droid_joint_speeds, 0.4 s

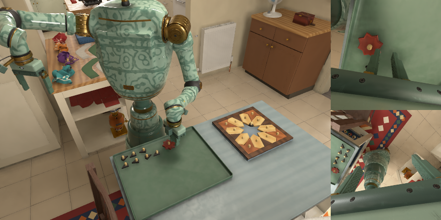R joints 117 50 -106 105 -109 108 -161, 424 -249 1200, 1 0 -100, 0 -100 0, 110. L joints -6 14 -3 117 67 -138 24, 285 279 867, -1 0 -100, 61 79 0, 26. Torso joints 436. Base. Camera 998 463 1670, -74 -23 -63, -26 96 -5

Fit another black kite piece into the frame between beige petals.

[0.00, 0.00, 0.00, 0.00, 0.00, 0.00, 0.00, 0.00, 0.50, -0.37, -0.42, -0.48, -0.29, -0.05, 0.26, 0.77, 0.002, 0.000, 0.000, 0.000]
